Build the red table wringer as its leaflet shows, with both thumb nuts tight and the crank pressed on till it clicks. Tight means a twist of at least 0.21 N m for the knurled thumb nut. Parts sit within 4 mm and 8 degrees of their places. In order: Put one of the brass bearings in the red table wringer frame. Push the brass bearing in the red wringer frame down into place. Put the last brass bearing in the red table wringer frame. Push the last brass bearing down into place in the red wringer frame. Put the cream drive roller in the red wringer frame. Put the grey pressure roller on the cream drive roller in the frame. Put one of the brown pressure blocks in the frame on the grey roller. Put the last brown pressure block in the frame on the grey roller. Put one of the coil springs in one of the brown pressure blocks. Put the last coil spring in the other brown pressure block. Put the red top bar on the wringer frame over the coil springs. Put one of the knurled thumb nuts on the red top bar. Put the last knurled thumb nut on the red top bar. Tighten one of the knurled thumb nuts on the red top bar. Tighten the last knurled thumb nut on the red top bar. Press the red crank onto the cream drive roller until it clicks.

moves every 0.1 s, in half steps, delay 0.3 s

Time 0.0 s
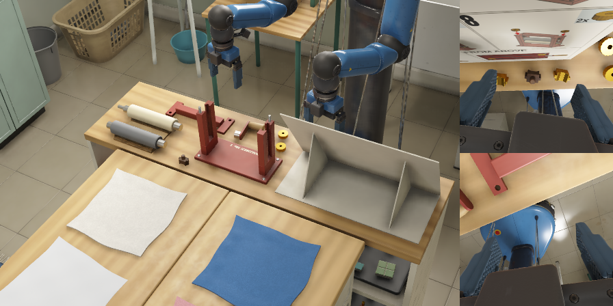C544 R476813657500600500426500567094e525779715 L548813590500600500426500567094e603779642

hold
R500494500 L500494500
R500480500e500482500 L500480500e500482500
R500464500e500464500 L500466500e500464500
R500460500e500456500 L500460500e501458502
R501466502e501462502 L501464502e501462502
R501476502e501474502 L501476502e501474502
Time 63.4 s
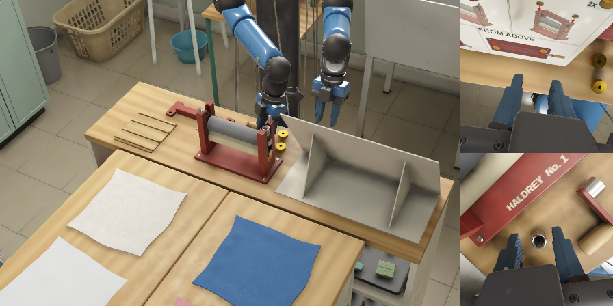C544 R504833607479597487449500586039e483757685 L550808593490598482413500550033e566764682

hold
hold
hold
R500500500500500500477
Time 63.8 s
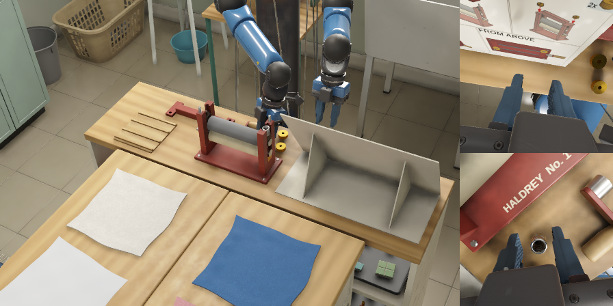C544 R504835607479597487449500586039e483756684 L550808593489598482413500550033e566764682

hold
hold
hold
hold
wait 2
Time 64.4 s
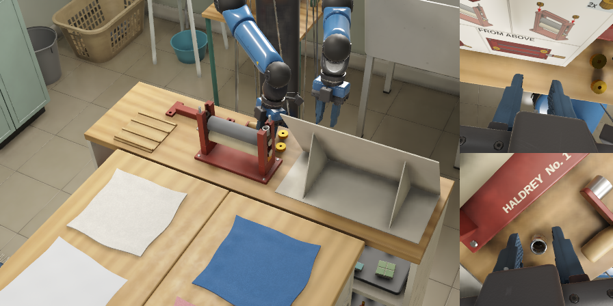C544 R504835607479597487449500586034e483756684 L550808593489598482413500550033e566764682

hold
R500500500500500500493
R500500500500500500504
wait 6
R500482500
R498462501
R488434503502494499500
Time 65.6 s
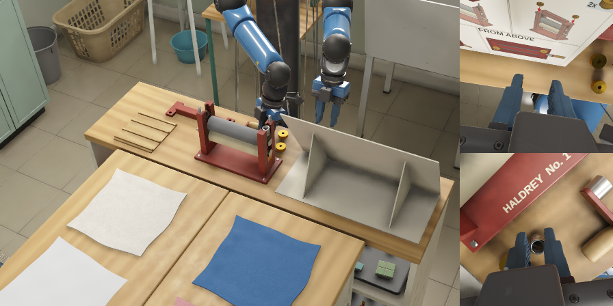C544 R504835607479597487449500586021e483756684 L550808593489598482413500550033e566764682

R475406503502486499500
R454394502502480499500
R440394500504474498500
R429398495501470497500
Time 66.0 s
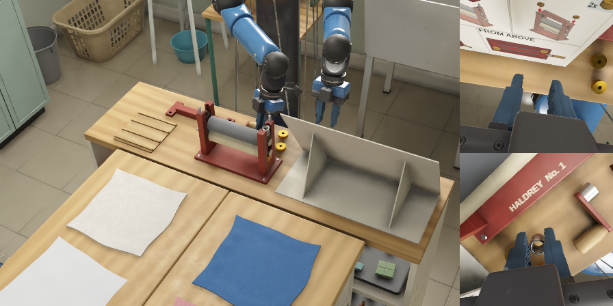C544 R502821607481597486445501583021e480759688 L550808593489598482413500550033e566764682

R423404488499470498500
R417410485500470500500
R410418484498470501500
R404438484497472504500
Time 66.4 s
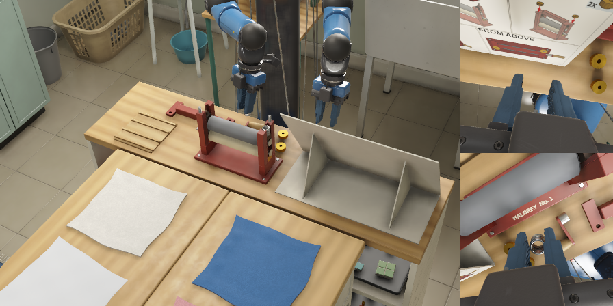C544 R487798606487598483428502570021e473761691 L550808593489598482413500550033e566764682

R409464486498476505500
R433494490498484505500
R461518497500492504500
R484526499499496503500
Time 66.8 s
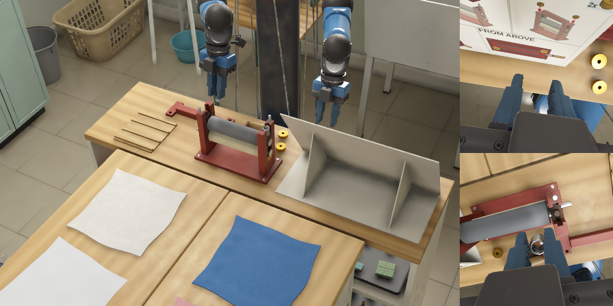C544 R467785603489597479415502553021e467761688 L550808593489598482413500550033e566764682

R497522499
R501512502
hold
hold
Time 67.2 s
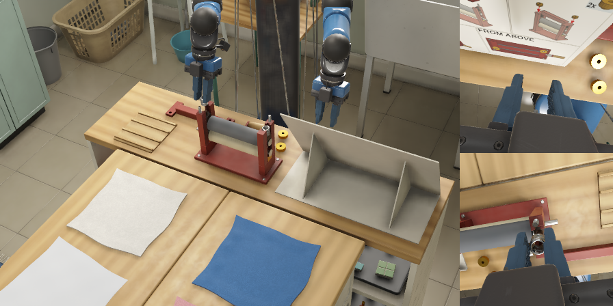C544 R461789602489597478413501549021e465762690 L550808593490598482413500550033e566764682

R500500500
hold
R500502500
R501504502501502502500
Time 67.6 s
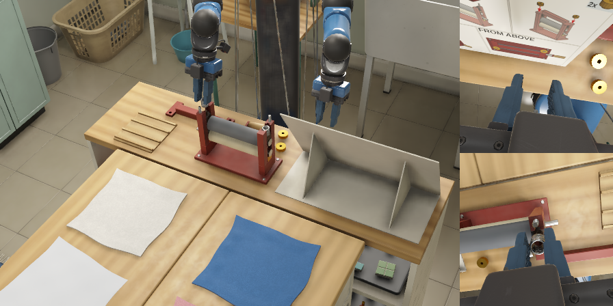C544 R461790602489597478413501549021e465762690 L550808593490598482413500550033e566764682

R501506502
R500508500
R498510501
R499510503
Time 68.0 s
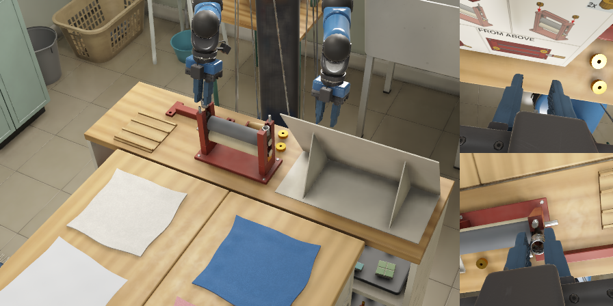C544 R461791602488597478413500550021e465762690 L550808593489598482413500550033e566764682

R501510502
R500510500
R500510500
R500510500
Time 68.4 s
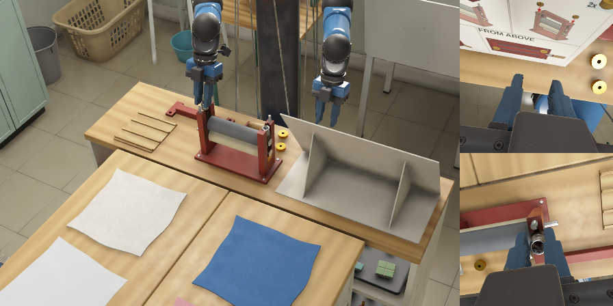C544 R461793603488597478413500550021e465762691 L550808593490598482413500550033e566764682

hold
hold
R500500500500500500514
R500500500500500500512
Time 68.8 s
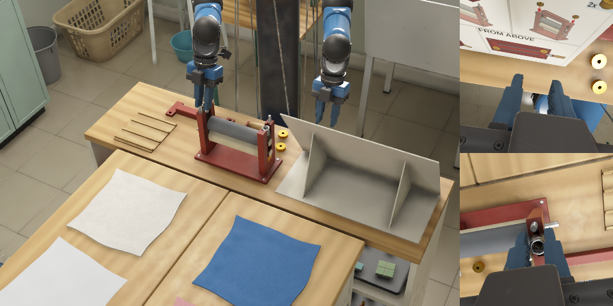C544 R461795602488597478413500550021e465763691 L550808593489598482413500550033e566764682

hold
hold
hold
hold
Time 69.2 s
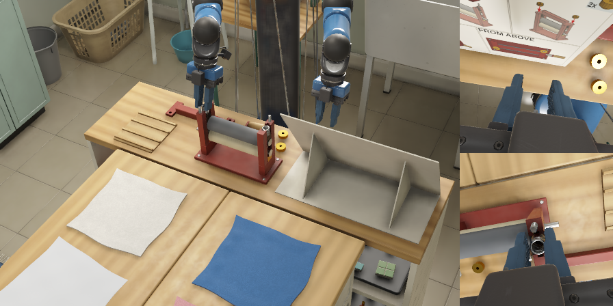C544 R461795602488597478413500550033e465762691 L550808593490598482413500550033e566764682

R501484502500498500515
R501470506502496499500
R505466529504480500500
R510470553507462501500
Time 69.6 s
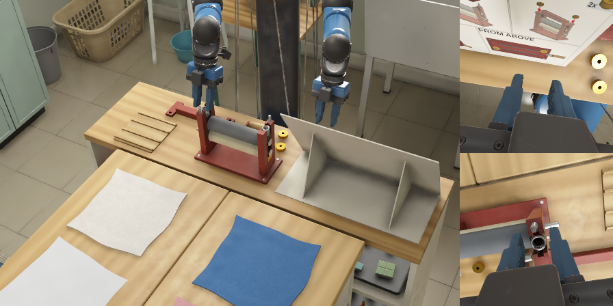C544 R461794602488597478413500549033e465762691 L550808593490598482413500550033e566764682

R507490570511448504500
R501512575513438505500
R495536573513436505500
R487552566514436506500
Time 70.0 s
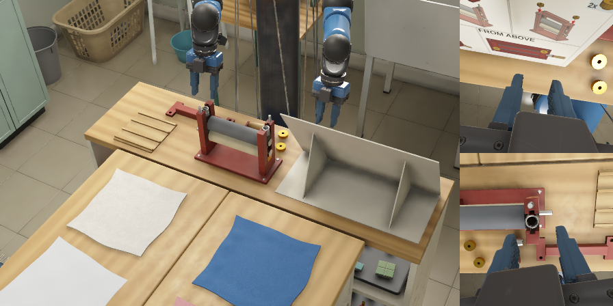C544 R463789615493598481402496519048e464764697 L550808593489598482413500550033e566764682

R482562560514434506500
R480566554513434505500
R479570552512434503500
R479572548512434501500
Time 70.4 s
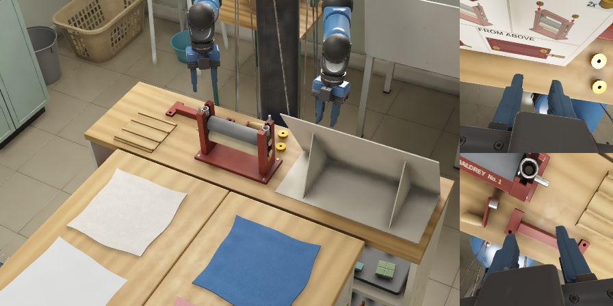C544 R460799627496599488403493475048e463768710 L550808593489598482413500550033e566764682

R478572546510436502500
R479570544510438502500
R483566535507450501500
R488558526504464500500
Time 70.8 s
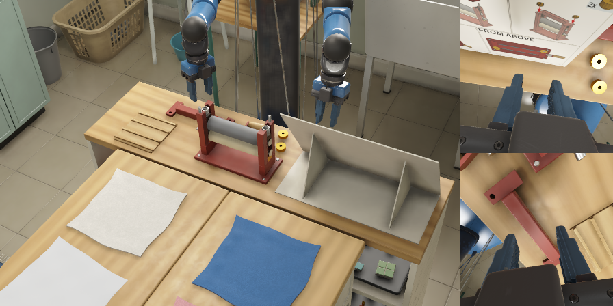C544 R456815638499600496428496431048e462769720 L550808593489598482413500550033e566764682

R494540514502480499500
R497524504
R500512500
hold
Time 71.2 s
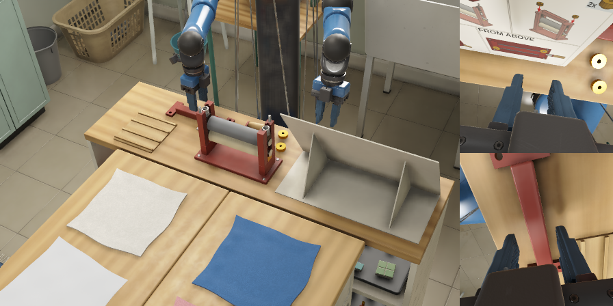C544 R453828644501600500451500413048e463769724 L550808593490598482413500550033e566764682

hold
hold
R500510500501500502500
R497520499501502502500
R497526499
